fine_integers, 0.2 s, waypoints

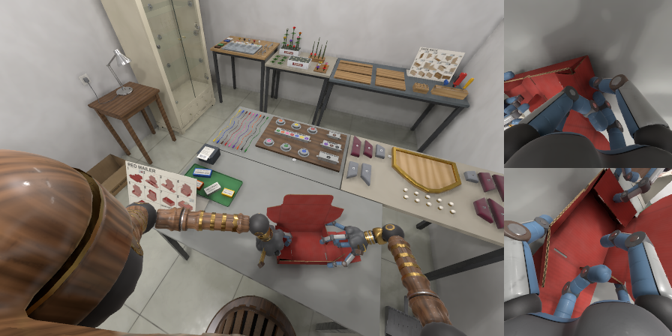R 545 -195 56, -27 78 -56, 94 33 0, 175, tips 0 -92 179, 45 0 179, 0 103 178, 25 0 114. L 432 27 65, 10 -32 -94, -71 65 -29, 50, tips 0 17 179, -26 0 113, 3 -52 177, -28 -1 179. Base. Camera 108 27 1030, 60 23 -77, 36 -93 0
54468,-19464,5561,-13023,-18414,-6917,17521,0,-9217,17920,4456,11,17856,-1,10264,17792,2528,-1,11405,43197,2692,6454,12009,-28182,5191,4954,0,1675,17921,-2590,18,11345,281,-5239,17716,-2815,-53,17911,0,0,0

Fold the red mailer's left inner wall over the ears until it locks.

54076,-19485,5564,-13196,-18309,-7004,16030,0,-8954,17989,4444,11,17862,20,9818,17908,2544,-1,11458,43298,2657,6393,11880,-28214,5174,4877,0,1674,17950,-2577,21,11348,272,-5154,17702,-2715,46,17911,9,-4,-2
